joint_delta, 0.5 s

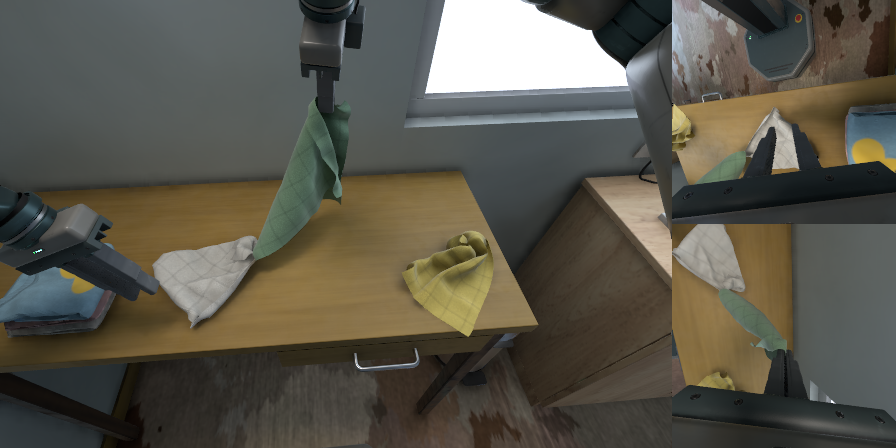R joints 105 20 -82 102 -95 97 2, 632 -30 1148, 37 0 -93, 91 -18 37, 2. L joints 106 74 -114 131 -78 63 51, 431 292 945, -1 -38 -93, 0 93 -38, 30. Torso joints 698. Base. Head -5 49. Camera 133 -4 1420, 65 -5 -75, -8 -100 0

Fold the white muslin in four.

R489515493499489491470498 B500500500 E500500
